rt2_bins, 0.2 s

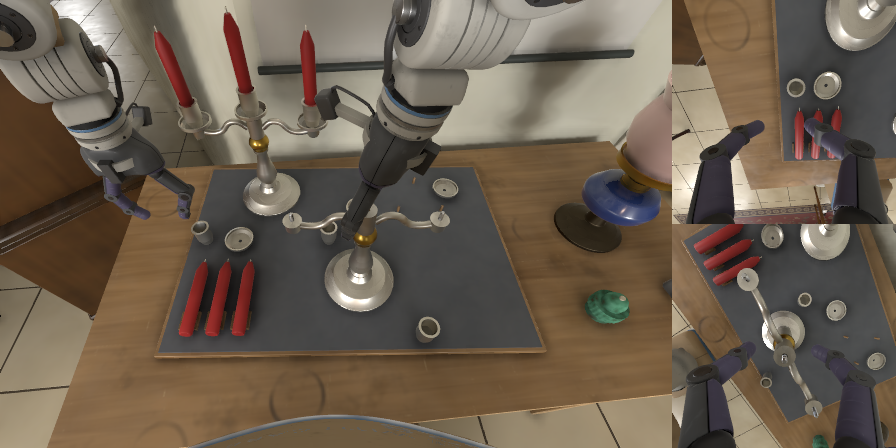R 355 -39 215, 10 18 -98, 88 -48 0, 65, tips 0 -41 146, 0 40 146. L 410 270 140, 0 0 -100, 0 -100 0, 46, tips 0 32 146, 0 -31 146. Base. Head -1 54. Camera 100 0 529, 59 -1 -81, -1 -100 0

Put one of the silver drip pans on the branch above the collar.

0 142 140 139 128 128 123 123 128 128 128 128 128 128 128 128 128 128 128 128 160 128 128 128 128 128 128 128 128 128 128 128
